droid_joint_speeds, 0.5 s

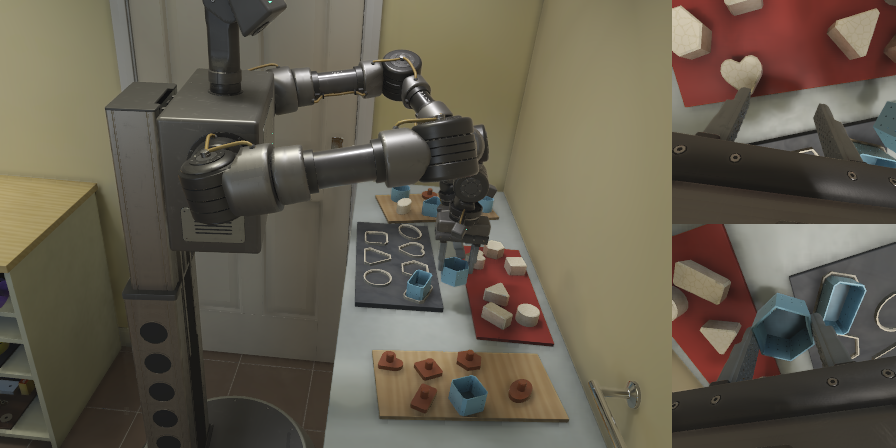R joints 103 3 -113 82 -70 16 87, 554 -50 967, 0 -1 -100, -99 13 0, 54. L joints 100 14 -113 93 -56 -7 -38, 607 76 944, 31 -15 -94, -45 -89 0, 69. Torso joints 756. Base. Camera 233 -1112 1647, 4 88 -48, 100 -2 5

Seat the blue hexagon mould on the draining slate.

[-0.03, -0.38, 0.10, -0.03, -0.01, -0.02, 0.28, 0.52, -0.06, -0.01, -0.13, -0.72, 0.06, 0.43, -0.53, 0.37, 0.000, 0.000, 0.000, 0.000]
